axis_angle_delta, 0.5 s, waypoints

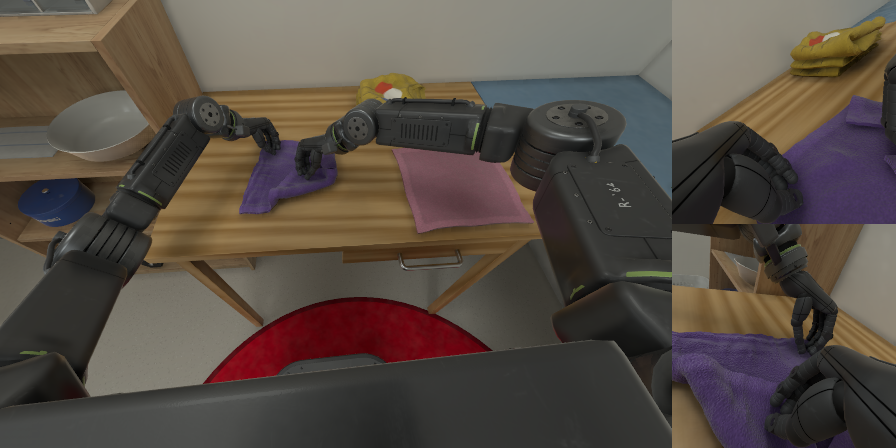R 565 24 804, -22 33 -92, 77 64 5, 6, tips 13 30 105, 18 49 105, 4 49 105, -11 49 102, -23 51 91. L 666 100 797, -7 -35 -94, -89 45 -10, 6, tips 13 -31 104, 17 -48 105, 4 -49 106, -10 -49 102, -23 -51 92. Base. Head -6 57. Camera 122 -7 1264, 54 -5 -84, -10 -100 0

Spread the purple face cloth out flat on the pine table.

right position: -2.1 -1.7 -0.2; rotation: -0.17 0.95 0.25 0.2; gripper: 0.7; thumb: 0.0 0.0 0.0; middle: 0.0 0.0 0.0; ring: 0.1 -0.1 0.0; little: 0.0 0.0 0.0
left position: 0.0 0.0 -0.4; rotation: -0.23 0.95 -0.21 0.5; gripper: 0.6; thumb: 0.0 0.0 0.0; index: 0.0 0.0 0.0; middle: 0.0 0.0 0.0; ring: -0.1 -0.6 0.2; little: 0.0 -0.1 0.0
base: 0.0 0.0 0.0
head: 0.0 -0.1
